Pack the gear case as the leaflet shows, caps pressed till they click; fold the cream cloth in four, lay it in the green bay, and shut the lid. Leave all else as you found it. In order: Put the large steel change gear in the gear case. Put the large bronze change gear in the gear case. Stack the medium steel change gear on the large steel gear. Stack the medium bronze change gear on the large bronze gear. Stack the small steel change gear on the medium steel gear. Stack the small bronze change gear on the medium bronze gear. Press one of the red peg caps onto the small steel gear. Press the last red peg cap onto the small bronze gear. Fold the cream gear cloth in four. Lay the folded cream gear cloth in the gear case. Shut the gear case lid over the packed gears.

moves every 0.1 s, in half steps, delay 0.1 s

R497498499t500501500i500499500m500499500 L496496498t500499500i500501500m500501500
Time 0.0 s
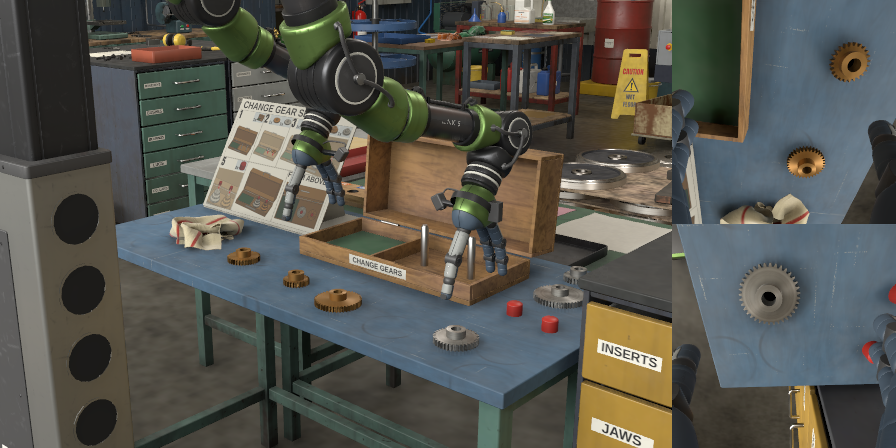C517 R556624581500600500566500575126t500425646i512574647m488574647e501538547 L489618674500600500434500425126t500575645i512426647m488426647e444514642

R503496498500508496500t500509500i500491500m500491500 L491498508502492499500t500491500i500509500m500509500
R513492495501520490500t500512500i500488500m500488500 L485500527506478499500t500488500i500512500m500512500
R524484489504538482500t500511500i500489500m500489500 L469504554512458498500t500489500i500511500m500511500
R534476483506556474500t500510499i500490499m500490499 L453504579520438498500t500489500i500511500m500511500
R537466477507572468500t500511500i500489500m500489500 L432500596524422498500t500489500i500511500m500511500
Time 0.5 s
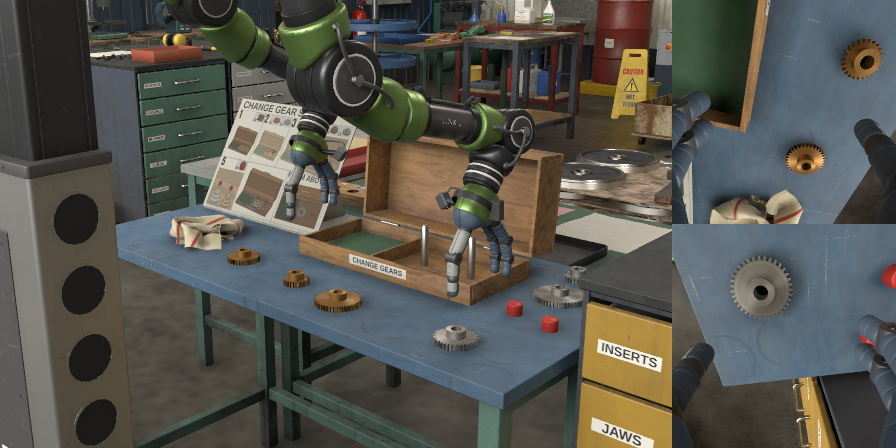C517 R559622580507600501577494564103t500439646i512559647m488559647e499539545 L486619680500600505448504415104t500561646i512440647m488440647e440516644

R539458471509582467500t500511500i500489500m500489500 L418494599524410498500t500489500i500511500m500511500
R534452467509586467500t500512500i500488500m500488500 L405486593523406496500t500489500i500511500m500511500
R528448461509590472500t500511500i500489500m500489500 L395480582520404495500t500489500i500511500m500511500
R520444459510592476500t500511500i500489500m500489500 L386470567516402496500t500489500i500511500m500511500
R512440456512592480500t500511500i500488500m500488500 L377462551513402495500t500489500i500511500m500511500
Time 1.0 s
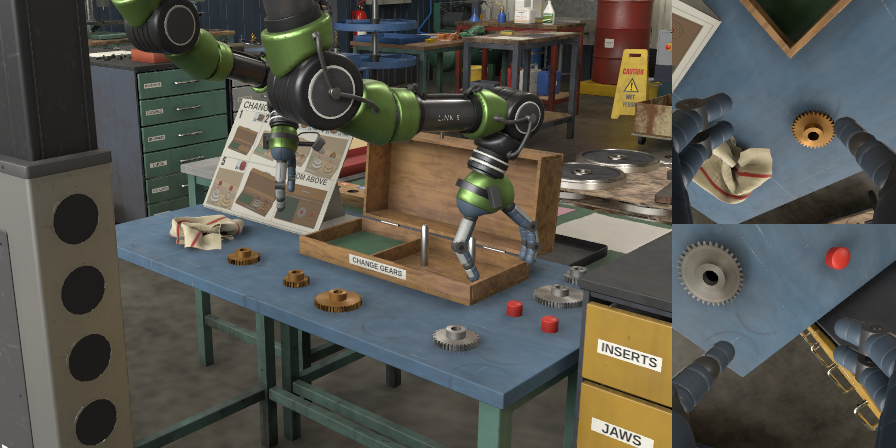C517 R566613574527596496596474512070t500456646i512543647m488543647e492542538 L469617698494598518507518402070t500544646i512457647m488457647e421529641

R502436455512594484500t500512500i500488500m500488500 L372452533510402494500t500489500i500512500m500512500
R493434456514594488500t500512500i500489500m500489500 L366442516508402493500t500488500i500512500m500512500
R484430456514594492500t500509498i500494499m500494499 L367432497505402493500t500495499i500504499m500504499
R474428457517594497500t500503500i500497500m500497500 L366422479501402490500t500485496i500511497m500511497
R464426461519594501500t500507498i500494499m500494499 L372414460498404488500t500495499i500504499m500504499
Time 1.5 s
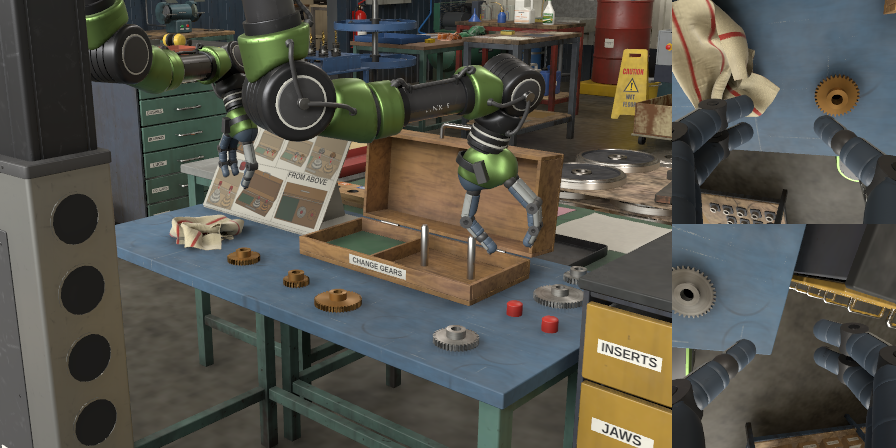C517 R566600565529595486582468452042t500471645i512530646m488530646e484543532 L444606702487598516566520428042t500530645i512470646m488470646e402539628

R457424465522594506500t500515496i500488497m500488497 L379406444497406486500t500488497i500510498m500510498
R449420471524592510500t500504499i500497499m500497499 L389400429494410485500t500504502i500498502m500498502
R441416476526590513500t500495502i500503501m500503501 L399394419493416483500
R435414482526586517500 L412392410492422482500
R429412487528584521500 L423392404492426482500i500498500m500498500
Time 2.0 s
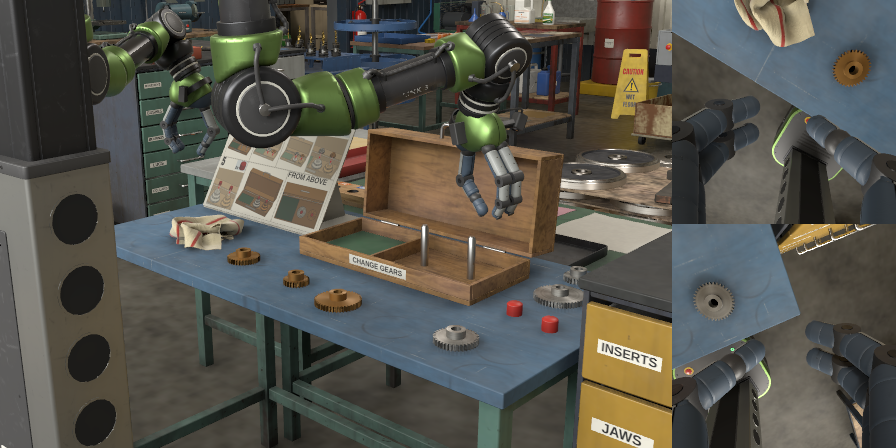C517 R556585560515598487539483410036t500473645i512527646m488527646e473544528 L423587689492599506597509477038t500528645i512473647m488473647e391544607

R433418494528574521500 L438404411493438483500
R442430498524560518500t500499500 L453420425492450486500
R459450500518540515500 L470446448495466491500
R475472500 L484470472
R488488500505510504500 L493488488
